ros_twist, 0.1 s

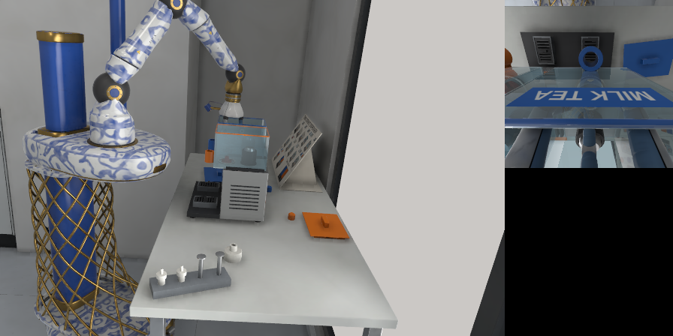R 296 359 957, -2 -2 -100, 1 100 -2, 14, tips 0 -13 146, 15 8 146, -12 8 145. Base. Camera 1026 -928 1349, -41 85 -32, 89 46 9

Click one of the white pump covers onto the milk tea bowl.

twist: {linear: {x: 0.000, y: 0.001, z: -0.010}, angular: {x: 0.00, y: 0.00, z: 0.00}}
gripper: {position: 0.000}
thumb: {thumb_x: 0.000, thumb_y: 0.000, thumb_z: 0.000}
index: {index_x: 0.000, index_y: 0.000, index_z: 0.000}
middle: {middle_x: 0.000, middle_y: 0.000, middle_z: 0.000}
cmd_vel: {linear: {x: 0.000, y: 0.000}, angular: {z: 0.00}}
